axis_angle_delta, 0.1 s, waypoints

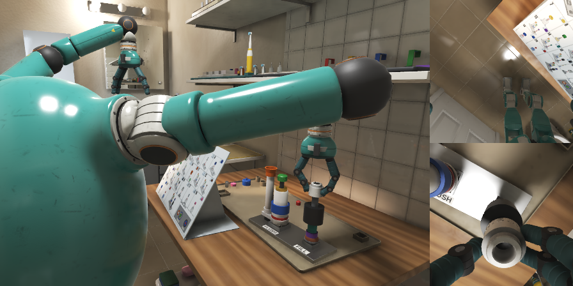R 374 -506 191, -1 -2 -100, -8 -100 2, 29, tips 0 -23 145, 12 25 146, -12 22 146. L 492 193 442, 0 0 -100, 0 -100 0, 126, tips 0 75 145, 12 -74 147, -12 -74 147. Base. Camera -388 -502 463, 91 35 -21, 36 -93 1

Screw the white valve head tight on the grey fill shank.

right position: 0.1 0.0 0.0; rotation: -0.01 -0.02 -1.00 50.3; gripper: 1.5; thumb: 0.0 1.3 -0.4; index: 0.0 -1.0 -0.3; middle: 0.0 -1.0 -0.3
left position: 0.0 0.0 0.0; rotation: 0.83 -0.01 0.56 0.2
base: 0.0 0.0 0.0
